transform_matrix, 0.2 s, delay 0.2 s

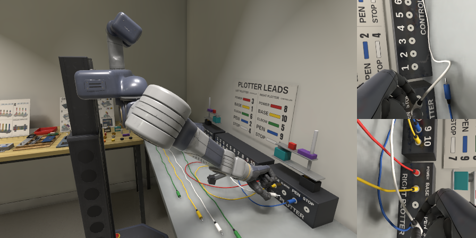R 492 -415 73, 50 -52 -69, 76 64 7, 1, tips 16 35 106, 18 57 108, 7 45 63, -10 43 56, -22 42 51. L 490 163 71, 50 58 -64, -78 62 -4, 2, tips 17 -34 107, 18 -57 108, 7 -46 63, -10 -44 55, -23 -42 51. Base. Camera 41 -814 486, 29 92 -27, 95 -30 -1
right matrix: -0.408 0.762 0.503 0.492 0.561 0.644 -0.520 -0.415 -0.721 0.070 -0.690 0.073; gripper: 0.001; thumb: 0.016 0.035 0.106; index: 0.018 0.057 0.108; middle: 0.007 0.045 0.063; ring: -0.010 0.043 0.056; little: -0.022 0.042 0.051
left matrix: -0.376 -0.782 0.497 0.490 -0.521 0.622 0.584 0.163 -0.766 -0.039 -0.642 0.071; gripper: 0.002; thumb: 0.017 -0.034 0.107; index: 0.018 -0.057 0.108; middle: 0.007 -0.046 0.063; ring: -0.010 -0.044 0.055; little: -0.023 -0.042 0.051
base: 0.000 0.000 0.000

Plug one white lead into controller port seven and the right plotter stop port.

right matrix: -0.560 0.563 0.608 0.494 0.453 0.822 -0.345 -0.428 -0.694 0.083 -0.715 0.073; gripper: 0.000; thumb: 0.020 0.056 0.093; index: 0.023 0.037 0.094; little: -0.021 0.042 0.051
left matrix: -0.527 -0.573 0.627 0.493 -0.432 0.816 0.384 0.093 -0.732 -0.069 -0.678 0.072; gripper: 0.000; thumb: 0.019 -0.045 0.100; index: 0.021 -0.047 0.102; ring: -0.010 -0.044 0.056; little: -0.022 -0.042 0.051
